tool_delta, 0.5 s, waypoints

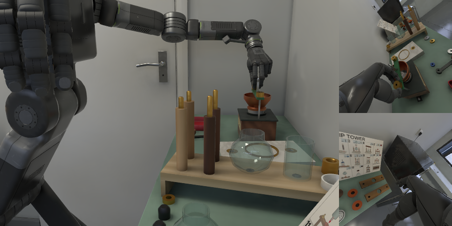R -110 29 278, 0 100 0, 36 0 -93, 96, tips 15 -12 123, 21 106 124, 4 106 125, -13 107 122, -28 104 102. L 314 190 1066, 3 100 -4, -4 4 100, 17, tips 16 -32 124, 24 -63 125, 6 -64 125, -10 -43 56, -22 -42 51. Base. Camera 377, -1 26 96, 100 3 0

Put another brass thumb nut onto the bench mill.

R500500500 L501500501500501503513t499507500i500494500m500493500r500502504l500500503 B500500500
